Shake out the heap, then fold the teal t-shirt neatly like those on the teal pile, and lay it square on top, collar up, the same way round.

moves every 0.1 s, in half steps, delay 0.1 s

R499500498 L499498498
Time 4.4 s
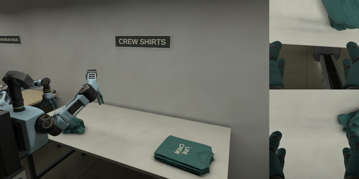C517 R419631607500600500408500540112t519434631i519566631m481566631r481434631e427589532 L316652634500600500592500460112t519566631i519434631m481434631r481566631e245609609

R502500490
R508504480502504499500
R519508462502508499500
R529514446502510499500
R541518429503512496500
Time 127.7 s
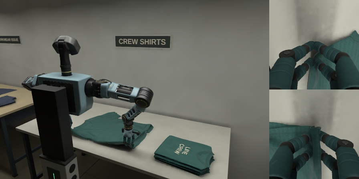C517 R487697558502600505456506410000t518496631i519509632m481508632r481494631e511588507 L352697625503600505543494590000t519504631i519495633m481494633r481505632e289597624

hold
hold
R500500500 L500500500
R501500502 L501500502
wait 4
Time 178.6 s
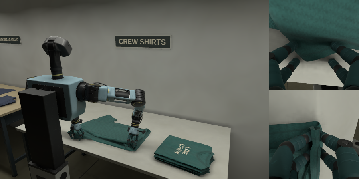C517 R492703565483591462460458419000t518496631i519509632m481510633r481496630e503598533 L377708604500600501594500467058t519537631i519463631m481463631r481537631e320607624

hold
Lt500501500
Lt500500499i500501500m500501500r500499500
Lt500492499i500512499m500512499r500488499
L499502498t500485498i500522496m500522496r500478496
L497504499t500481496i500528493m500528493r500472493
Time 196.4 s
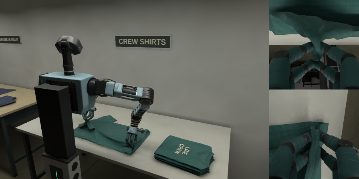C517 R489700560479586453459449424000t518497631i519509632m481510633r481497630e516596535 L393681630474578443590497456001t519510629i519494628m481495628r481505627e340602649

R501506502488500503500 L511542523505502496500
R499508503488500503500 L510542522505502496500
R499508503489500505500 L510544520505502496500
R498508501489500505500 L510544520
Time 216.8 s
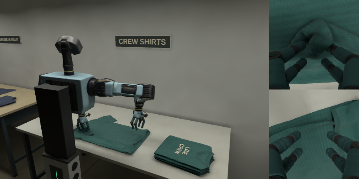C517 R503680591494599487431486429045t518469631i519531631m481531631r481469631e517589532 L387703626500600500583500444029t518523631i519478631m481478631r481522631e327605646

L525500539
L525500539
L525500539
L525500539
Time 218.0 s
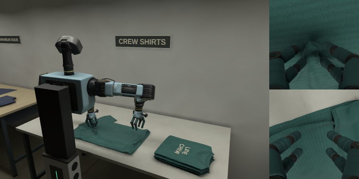C517 R503680591494599487431486429045t518469631i519531631m481531631r481469631e517589531 L400704646500600500583500444029t518523631i519478631m481478631r481522631e339604648

L525494539
L525494539i500499500m500499500r500501500
L525494537
L522494536t500502500i500498500m500497500r500502500
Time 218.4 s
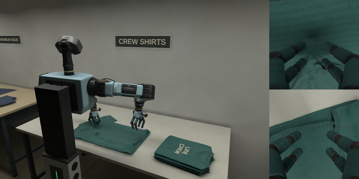C517 R503680591494599487431486429045t518469631i519531631m481531631r481469631e517589531 L406703654500600500583500444029t518523631i519477631m481478631r481522631e343604648

L521488534r500502500
L520484532t500503500i500497500m500497500r500503500
L519480531
L519476531t500503500i500497500m500497500r500503500
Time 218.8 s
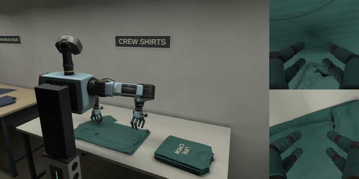C517 R503680591494599487431486429045t518469631i519531631m481531631r481469631e517589531 L410701661500600500583500444033t518525631i519475631m481475631r481524631e347605648

L519470531
L517466532t500503500i500497500m500496500r500504500
L517460530r500503500
L516458528t500503500i500497500m500497500r500503500
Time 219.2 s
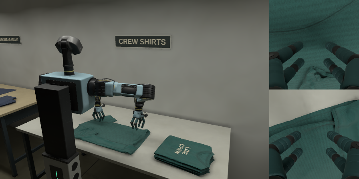C517 R503680591494599487431486429045t518469631i519531631m481531631r481469631e517589531 L413697666500600500583500444039t518528631i519473631m481472631r481527631e349603648

L513460523r500502500
L512462521t500502500i500497500m500498500r500502500
L508468516i500498500
L505476511
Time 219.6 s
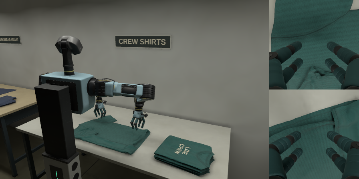C517 R503680591494599487431486429045t518469631i519531631m481531631r481469631e517589531 L416690671500600500583500444044t518531631i519470631m481470631r481530631e351600649

hold
hold
hold
hold
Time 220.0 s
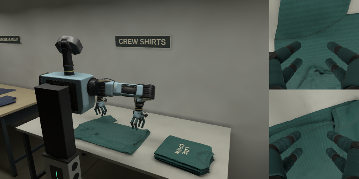C517 R503680591494599487431486429045t518469631i519531631m481531631r481469631e517589531 L417687673500600500583500444046t518531631i519469631m481469631r481531631e352599649

hold
B503497500
B511488500
B521477500
B530467500
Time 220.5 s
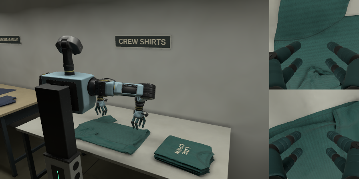C517 R506679592495599487431487429045t518469631i519531631m481531631r481469631e520589532 L420687674501600500583500444046t518531631i519469631m481469631r481531631e354599650

B535461500
B535460500
B531465500
B523475500
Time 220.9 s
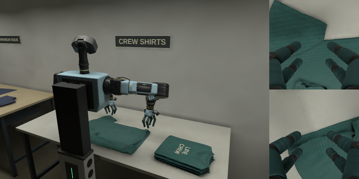C517 R526680599494599486431486429045t518469631i519531631m481531631r481469631e539589539 L440687680500600500583500444046t518531631i519469631m481469631r481531631e374599656

B512487500
hold
hold
hold
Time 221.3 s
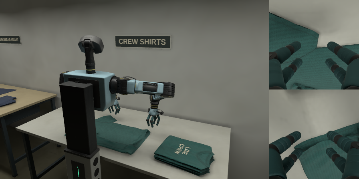C517 R534679601494599487431486429045t518469631i519531631m481531631r481469631e548589541 L448687683500600500583500444046t518531631i519469631m481469631r481531631e381599659

hold
hold
L503500501
hold
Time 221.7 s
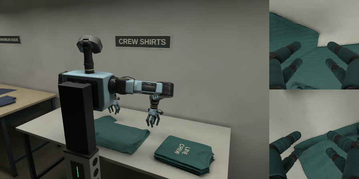C517 R534680601494599486431486429045t518469631i519531631m481531631r481469631e548589542 L448687683500600500583500444046t518531631i519469631m481469631r481531631e382599659

hold
hold
hold
hold
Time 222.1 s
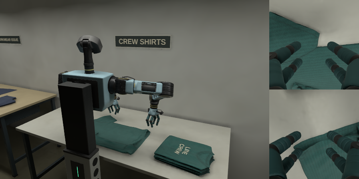C517 R534679601494599487431486429045t518469631i519531631m481531631r481469631e548589541 L448687683500600500583500444046t518531631i519469631m481469631r481531631e382599659

hold
R497496499 L497498499
Re501510497 Le498506501
Re499518494 Le495510504
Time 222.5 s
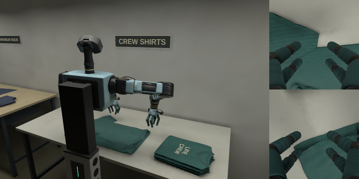C517 R534679601494599487431486429045t518469631i519531631m481531631r481469631e548589542 L448687683500600500583500444046t518531631i519469631m481469631r481531631e382599659

Re500526491 L497496499e494516505
Re499530489 Le492520506
Re499532489 L497496499e492522506
Re498536487 Le492526506
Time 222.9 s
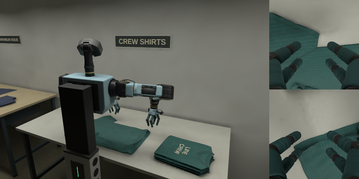C517 R534679601494599487431487429045t518469631i519531631m481531631r481469631e548592540 L448687683500600500583500444046t518531631i519469631m481469631r481531631e381601660

Re499538489 Le492526506
Re499540489 Le494526505
Re500540491 L497500499e493526503
Re498538492 Le495526503
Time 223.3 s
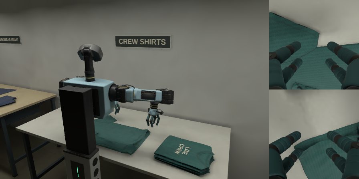C517 R534679601494599487431487429045t518469631i519531631m481531631r481469631e548599537 L448687683500600500583500444046t518531631i519469631m481469631r481531631e379605661

Re499534494 Le496524502
R497500499e501528497 L497500499e496520502
R497502499e500522500 Le498516501
Re501516502
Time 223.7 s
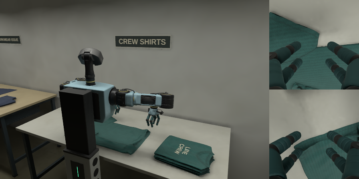C517 R534679601494599487431487429045t518469631i519531631m481531631r481469631e547605535 L448687683500600500583500444046t518531631i519469631m481469631r481531631e377609661

hold
hold
hold
R496500500 L496502500500496500500
R493502503502498499500 L493502503500490500500
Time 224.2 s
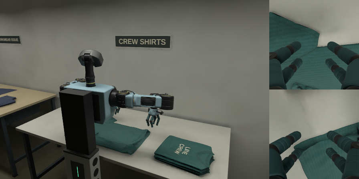C517 R534679601494599487431486429045t518469631i519531631m481531631r481469631e547607535 L448687683500600500583500444046t518531631i519469631m481469631r481531631e377611661

R491506509502496499500 L490504507500484500500
R486508513504494498500 L486504511500478500500
R485510516504494498500 L482504513500472500500
R483512519504494498500 L481504516500466500500
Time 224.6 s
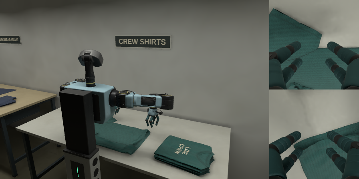C517 R533681603495599488432488427045t518469631i519531631m481531631r481469631e548607536 L446687684500600500588500453046t518531631i519469631m481469631r481531631e376611661

R483512519504492500500 L479506517500464500500
R481512520504492500500 L480506518500464500500
R483512519506492499500 L480506518500464500500
R483512519505492497500 L479506517502464499500
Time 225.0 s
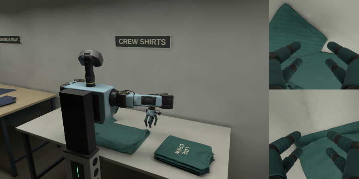C517 R530683606496599490436489424045t518469631i519531631m481531631r481469631e548607539 L443689688500600500596500473046t518531631i519469631m481469631r481531631e374612661

R483514519504492498500 L479506517502464499500
R481512520504492498500t500501500i500499500m500499500r500501500 L479506517500464500500i500501500
R483512519504492498500t501500500i500500501 L479506517500464500500
R484512521506492499500i500500501 L479506517500464500500
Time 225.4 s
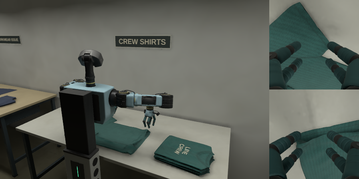C517 R527686610497600492439492421045t518469631i519531631m481531631r481469631e548608543 L440690691500600500600500495046t518531631i519469631m481469631r481531631e372612661

R484514521506492499500i500501500 L479506517500464500500
R483514519506492499500i500500499 L480504518500464500500
R483512519504492498500 L480504518500464500500
R483512519504494498500t499500500 L480504518500464500500t500499500i500501500m500501500r500498500
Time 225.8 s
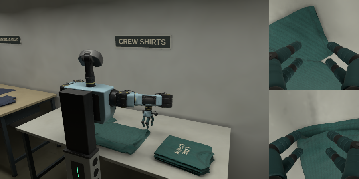C517 R525688614498600495443495418045t519469631i519531631m481531631r481469631e548609547 L437691694500600500599500516045t518531631i519470631m481469631r481531631e371613661

R483512519504494498500 L479506517500464500500i500500501r500499500
R483512519506492499500 L479506517502464499500i500500501
R483512519506492499500e497502526 L479506517502464499500i500499500
R483512519506492499500e497502526 L479506517500464500500i500500499
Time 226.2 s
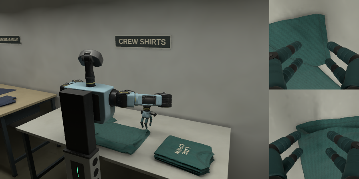C517 R522690618499600497447497415045t518469631i519531631m481531631r481469631e548610551 L433692697500600500593500538045t518530631i519470632m481470631r481530631e370613661

R485512519504494498500e498498528 L481506516500466500500
R486510518504494498500e498504523 L484504512500470500500e503500501
R488506512 L487502511500476500500
R491504509502496499500 L490500507500484500500
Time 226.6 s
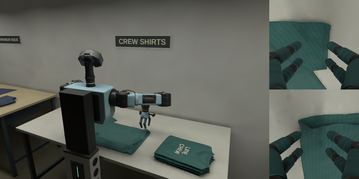C517 R519693621500600499450499413045t518469631i519531631m481531631r481469631e547610555 L430693700500600500583500555044t518530631i519470631m481470631r481530631e368614661

L493500503500490500500
L496500500
R499500498
hold
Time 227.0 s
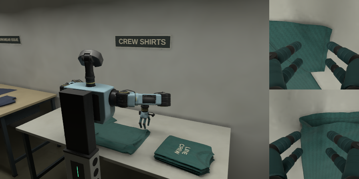C517 R519693622500600500452500413045t518469631i519531631m481531631r481469631e547611557 L429693701500600500580500560044t518530631i519470631m481470631r481530631e368613661

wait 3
L499498498
hold
hold
R497504499 L499504498
R496512500 L499510498
R496522500 L499522498
R495530503 L500530500
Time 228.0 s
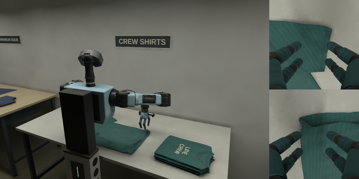C517 R519694622500600500452500413045t518469631i519531631m481531631r481469631e547611557 L430694701500600500580500560044t518530631i519470631m481470631r481530631e369614661

R495538503502500499500 L500538500
R493542503 L502542499
R493542503 L502542499
R493538503 L500538500503500501500
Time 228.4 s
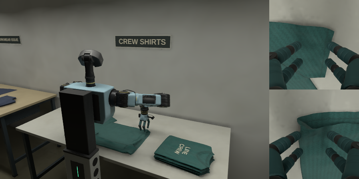C517 R518700623500600500451500413045t518469631i519531631m481531631r481469631e546614559 L430700701500600499580500560044t518530631i519470631m481470631r481530631e371617661

R495530503 L502530499
R496520500 L500520500
R497512499 L499510498
L499504498
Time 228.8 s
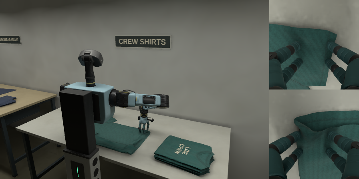C517 R517706624500600500452500413045t518469631i519531631m481531631r481469631e545616562 L430706702500600500580500560044t518530631i519470631m481470631r481530631e374620660

hold
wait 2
L497500499
R497502499 L497502499
R497504499 L497504499
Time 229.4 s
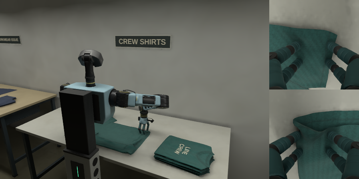C517 R517707624500600500452500413045t518469631i519531631m481531631r481469631e545617562 L431707702500600500580500560044t518530631i519470631m481470631r481530631e374621660

R499506498 L499506498
R499506498 L499506498
R499506498 L499506498
Ri500500501 L499506498
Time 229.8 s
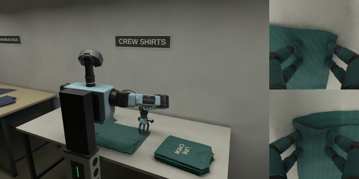C517 R517708624500600500452500413045t518469631i519531631m481531631r481469631e545617562 L430708702500600500580500560044t518530631i519470631m481470631r481530631e374621660

R499504498501500502500 Lr500501500
R499504498t500504499i500495500m500494499r500506499 L496506497t500497500i500504500m500505500r500495500
R498506496t500513497i500483496m500482496r500519496 Lt500490498i500514497m500514497r500486497
Rt500522493i500469489m500469489r500531489 L496506495t500482495i500527492m500527492r500473492
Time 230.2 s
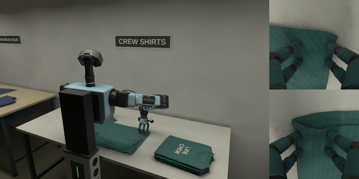C517 R517708624500600500452500413043t518470631i519530631m481530631r481470631e545617562 L431708702500600501580500560044t518530631i519470631m481470631r481529631e375621660

R498504496t500525490i500463483m500464483r500536483 L493504495t500475491i500536485m500536484r500464484
R497502495t500518494i500474489m500475489r500525489 L493504495t500481493i500526489m500527488r500474488
Rt500506500i500492498m500489497r500511497 Lt500492499i500510498m500511497r500490497
R495500494t500505500i500494499m500491498r500508498 L495500494t500496500i500505499m500508498r500492498
